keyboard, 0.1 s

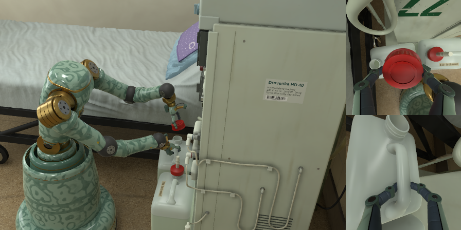R 44 1154 1521, 47 73 49, 85 -52 -4, 12, tips 0 -10 96, 0 13 96. L 48 994 1525, 30 95 -8, -24 0 -97, 50, tips 0 30 96, 0 -31 97. Camera 1441, 1 53 85, 100 -3 0

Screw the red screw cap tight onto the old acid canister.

R> r1 s5 x12 L> x15
